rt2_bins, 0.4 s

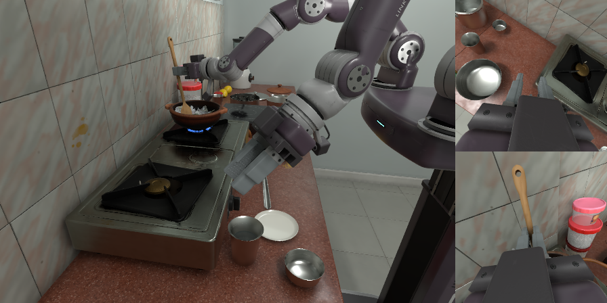R 747 -192 340, 89 -42 -15, -43 -90 -1, 11. L 457 368 281, 64 29 -71, 42 -91 1, 34. Base. Camera 415 739 511, 14 -88 -44, -99 -17 2

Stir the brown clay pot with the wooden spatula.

0 108 94 128 128 128 157 255 128 127 128 128 128 128 164 128 128 128
